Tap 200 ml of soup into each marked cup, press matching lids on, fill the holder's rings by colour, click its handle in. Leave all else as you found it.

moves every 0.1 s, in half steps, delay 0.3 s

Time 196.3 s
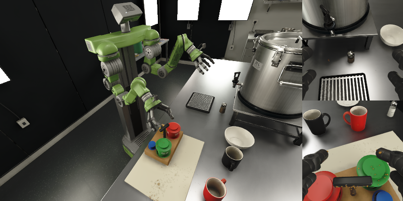C537 R506629377553557437424499436077t518453647i518546647m482571643r482431643e436648458 L588602468563561453440500420110t518563647i518437647m482437647r482563647e517630523

R474452536m500493501e505484496
R485470523e510494490
R493486510e507496492
Re502496499
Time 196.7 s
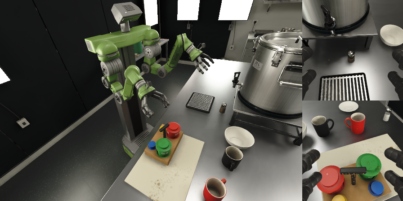C537 R499615387553556436424499436090t518447647i518553646m482554646r482446646e436643459 L588602470563561452440499420110t518563647i518437647m482437647r482563647e517630523

R497498502
hold
hold
hold
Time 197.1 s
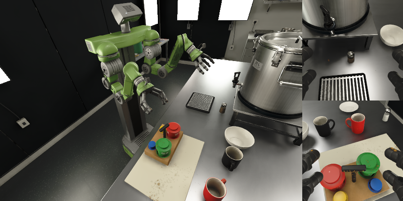C537 R498614388553557437423499436090t518447647i518553646m482553646r482446646e436643458 L588602469563561452440499420110t518563647i518437647m482437647r482563647e518630523

hold
hold
hold
hold
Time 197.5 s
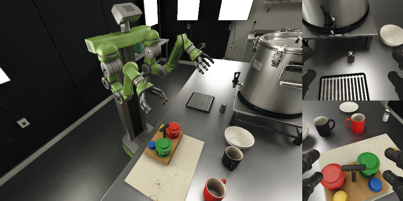C537 R498614388553557437424499436090t518447647i518553646m482553646r482446646e436643458 L588602469563561452440499420110t518563647i518437647m482437647r482563647e518630523

hold
hold
hold
hold
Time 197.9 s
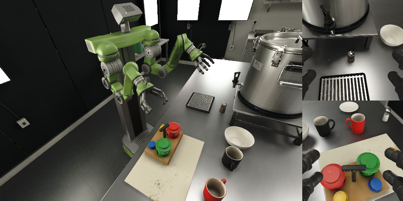C537 R498614388553557437424499436090t518447647i518553646m482553646r482446646e436643458 L588602469563561452440499420110t518563647i518437647m482437647r482563647e518630523

hold
hold
hold
hold
